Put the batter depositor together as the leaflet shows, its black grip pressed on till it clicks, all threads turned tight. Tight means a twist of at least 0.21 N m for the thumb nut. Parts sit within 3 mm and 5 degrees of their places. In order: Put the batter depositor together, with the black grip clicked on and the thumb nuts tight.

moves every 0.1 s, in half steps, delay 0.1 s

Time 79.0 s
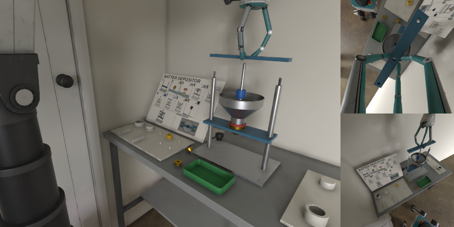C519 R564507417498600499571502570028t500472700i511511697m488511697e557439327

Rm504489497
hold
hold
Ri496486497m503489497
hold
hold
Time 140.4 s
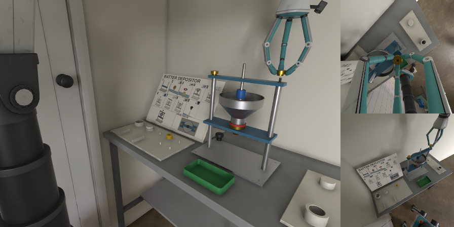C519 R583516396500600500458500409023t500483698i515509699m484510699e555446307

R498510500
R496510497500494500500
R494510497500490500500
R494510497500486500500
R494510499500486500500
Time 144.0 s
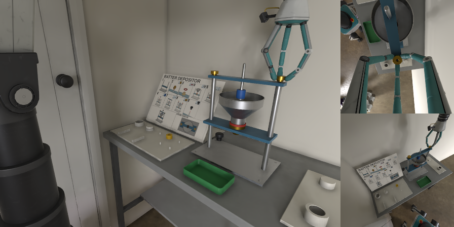C519 R583520396500600500599500489023t500483698i516509699m484510698e555447307

R496498497500644500500
R496498497500644500500
R496498497500638500500
R496498497500600500500
hold
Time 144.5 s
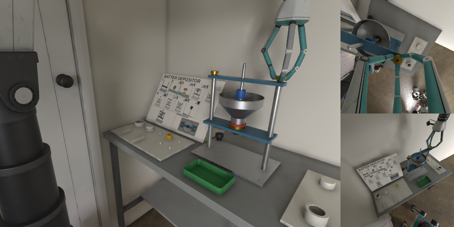C519 R583520396500600500546500411023t500483698i516509699m484510698e555447307

R496498497500524500500
Ri475490490
hold
hold
hold
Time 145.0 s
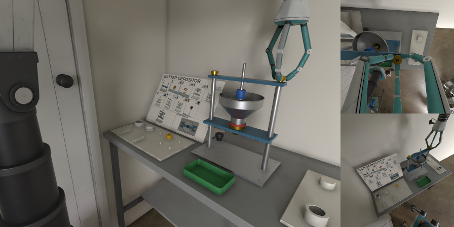C519 R583520396500600500531501405023t500483698i516509699m484510698e555447307

R496498497500498500500t500508497i487495496m511492496
R496498497500490500500t500501500i500500501m500500501
R496498497500454498500t500499500i501501500m499501500
R496498499500412498500t500499500i501501500m499501500
R496500499500380498500t500499499i501501499m499501499
R496498499500364500500t500498500i502500500m498502500
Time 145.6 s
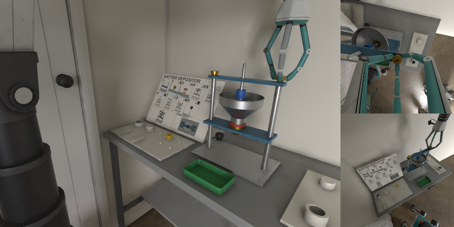C519 R583520395500600500556500417029t500480699i518510699m482511699e554447307

R496496499500360500500t500497500i502501500
R496496499500356500500i503501500
R498496500500356500500i502502500m499500500
R498496500500356498500t500498500m498500500
R496498499500356498500t500498501
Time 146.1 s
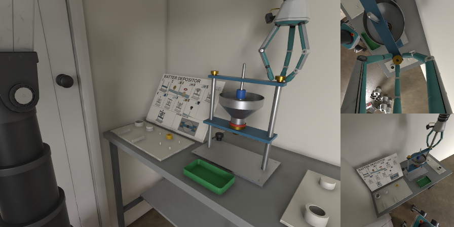C519 R583520396500600500600500501034t500477699i521512699m480512699e554447307

R496498499500356498500m498501501
R496496499500356500500
R496496499498356500500i501500500
R496496499498356500500
R496496499500356500500
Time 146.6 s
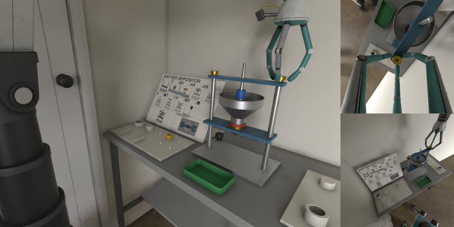C519 R583520396500600500553500585038t500475700i522512699m478513700e555447307

R498496498500356500500
R498498498500356500500
R498498498500356498500
R496498499500356498500
R496496499500356498500
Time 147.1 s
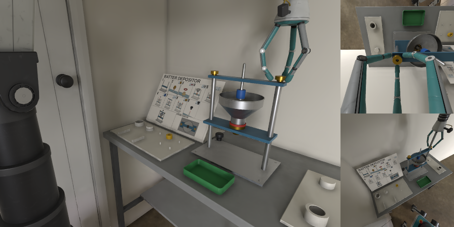C519 R583520396500600500457500590038t500475700i522512699m478513700e554447307

R496496499500356500500
R496496499500356500500
R496498499500356500500
R496498499500356498500
R496498497500356498500
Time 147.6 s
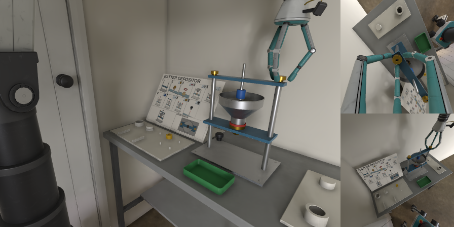C519 R583520396500600500401500512038t500475700i522512699m478513700e555448307

R496496497500356498500
R498496500500356500500
R498496500500356500500
R496498499500364500500
R496498499500400498500
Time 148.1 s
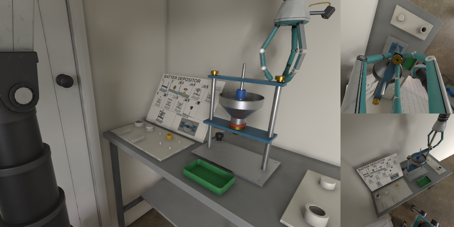C519 R583520396500600500437500423038t500475700i522512699m478513700e555448307

hold
hold
hold
R496496497500498500500
hold
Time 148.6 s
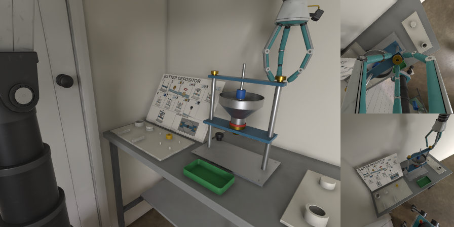C519 R583520396500600500466501406038t500475700i522512699m478513700e554448307

hold
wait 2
R498496500500502500500t500503500i498499500m503498500
R498494500t500505500i496498500m505497500
R498494502500502500500t500505500
R498496500500510500500t500505500i496498500m505497500
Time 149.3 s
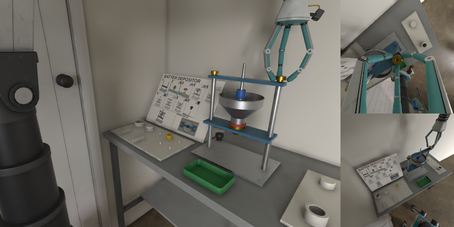C519 R583520396500600500466500406029t500479700i519511699m482511700e555448307

R496496499500546500500t500504500i496498500
R496498499500586500500t500501500i496498500m501499500
R496498499500618500500t500506498i493496498m508494497
R496498499500634500500t500512496i486493495m515490494
R496498499500640500500t500513496i485493494m515489494
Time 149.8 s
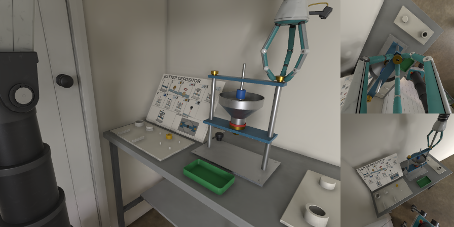C519 R583520396500600500421500439025t500482699i517509699m484510700e555448307

R496496497500642500500t500512496m514490494
R496496497500644500500
R496496499500644500500i485493495
R496496499500644500500t500513496i484493494m515490494
R496496499500644500500
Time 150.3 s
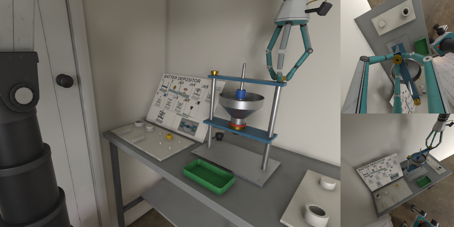C519 R583520396500600500406500533024t500482699i517509699m484510699e555448307

R496496499500644500500i483492494m516489494
R496496499500644500500
R496496499502644500500
R496496499502644500500
R496496499502644500500
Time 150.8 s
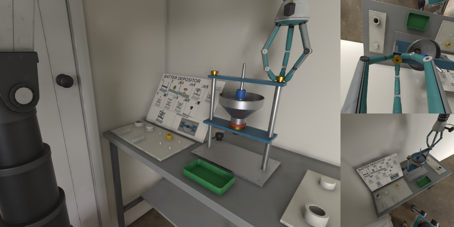C519 R583520395500600500477500597024t500482699i516509699m484509699e554448307

R496496499500644500500
R496496501500644500500
R496496501500644500500
R496496499500646500500
R498496500502646500500t500515495i482491493m518488493
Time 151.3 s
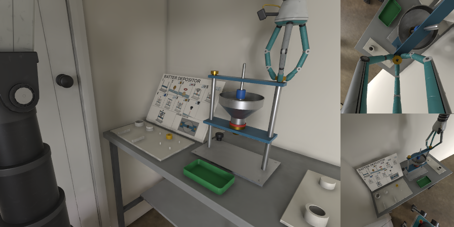C519 R583520395500600500570500571024t500482699i516509699m484509699e555449307

R498496500502644500500t500516495i481490493m520488492
R498496500502644500500
R498496500500644500500t500518494i479489492m522487491
R498496500500644500500i478488491m523486490
R498496500500644500500
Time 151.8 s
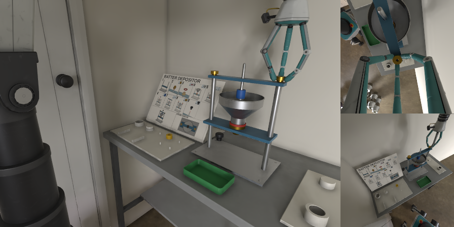C519 R583520396500600500598500479024t500482699i516509699m484509699e555449307

R498496500500644500500
R496496499500644500500
R496496499500638500500
R496496499500600500500
hold
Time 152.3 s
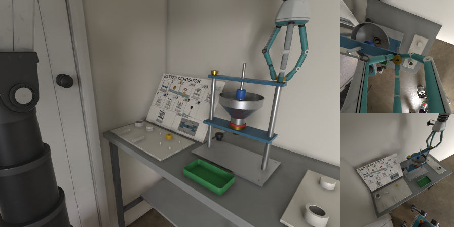C519 R583520396500600500541500409024t500482699i516509699m484510699e555449308

R496496499500524498500t500512496i485492494m515489494
hold
Rm516489494
R498496498500500500500i484491494
Rt500506498i492496497m508494497
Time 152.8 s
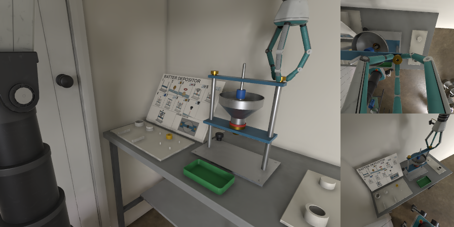C519 R583520396500600500531500405024t500482699i516509699m484510699e555449307

R498496500500498500500t500501500i500500501m500500501
R496496499500474500500t500499500i501501500m499501500
R496496499500434500500t500499500i502501500m499501500
R496498499500394500500t500498499i502501499m499501499
R496498499500370500500t500498500i502501500m498501500
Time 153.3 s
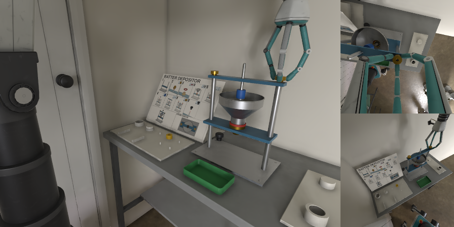C519 R583520396500600500556500417029t500480699i518511699m482511700e555449308

R496498497500360500500t500496500i503502500m497502500
R496496497500358500500t500496501m497502500
R496496497500358500500
R496496499500356500500
R498496500500356500500
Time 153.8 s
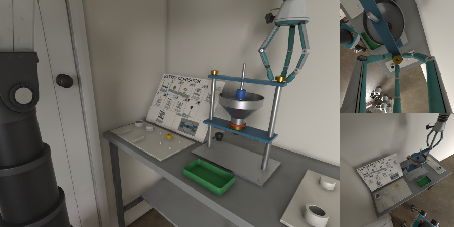C519 R583520395500600500600500501037t500475700i521513699m478513700e555449307

R498498500500356500500
R498498500500356500500
R496498499500356500500
R496496499500356500500
R496496499500356500500
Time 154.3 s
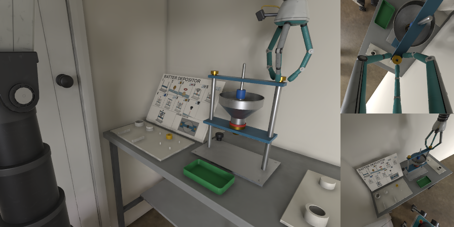C519 R583520396500600500553500585037t500475700i521513699m478513700e555449308

R496496499500356500500
R496498499500356500500
R496498499500356498500
R496498499500356498500
R496496497500356500500
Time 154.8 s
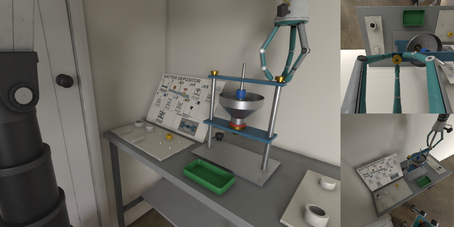C519 R583520396500600500457500590037t500475700i521513699m478513700e555449307

R496496497500356500500
R498496500500356500500
R498496500500356500500
R496496499500356498500
R496498499500356498500
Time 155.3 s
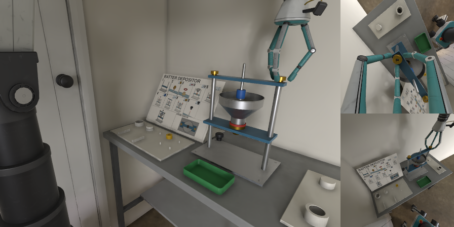C519 R583520396500600500401500512037t500475700i521513699m478513700e555450308

R496498499500356498500
R496498497500356500500
R496496499500356500500
R496496499500356500500
R496496499500380500500
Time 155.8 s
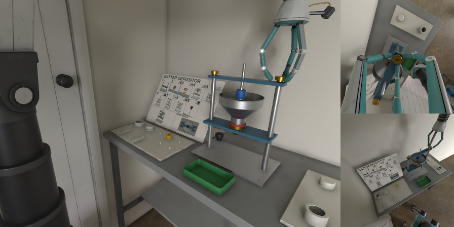C519 R583520396500600500437500423037t500475700i521513699m478513700e555450307

R496496499500422500500
hold
hold
hold
R498498498
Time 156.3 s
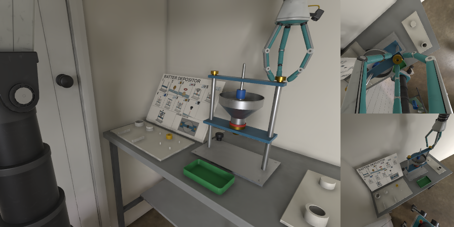C519 R583520396500600500466500406037t500475700i521513699m478513700e555450308

hold
Rt500503500i499499501m503498500
Rt500505500i497498501m505497500
R496498499500502498500t500505500i496498500
Rt500505500i495497500m505497500
R496498497500510500500t500503499i496498499m504498499
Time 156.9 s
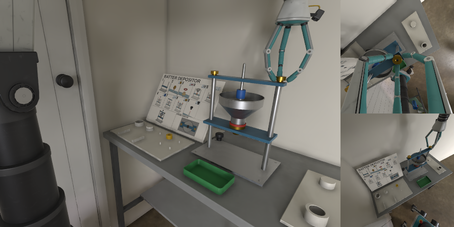C519 R583520396500600500466500406029t500480700i518511700m482511700e555450307

R496498497500546500500t500507498i491495497m509494497
R496498497500586500500t500511496i486492494m514491494
R496498499500618500500t500513495i483491493m517490493
R498496500500634500500m516490494
R498496500500642500500t500513496i484493494
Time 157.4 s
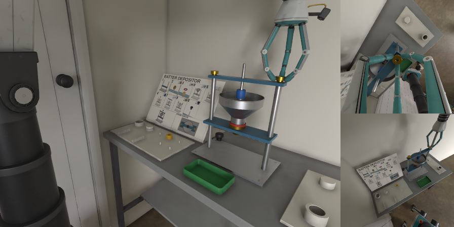C519 R583520396500600500427500431024t500482699i517509699m485510699e554450307

R496496497500644500500m514489494
R496496497500644500500
R496496497500644500500
R496496499500644500500
R496496499500644500500
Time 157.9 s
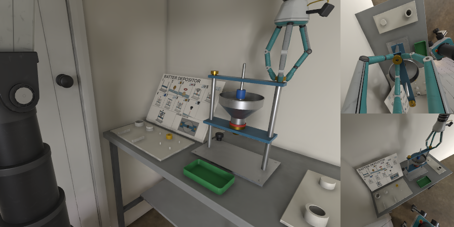C519 R583520395500600500403500524024t500482698i516509699m484510699e554450307

R496496499500644500500
R496496499500644500500
R496496499500644500500
R496496499500644500500
R496496499500644500500
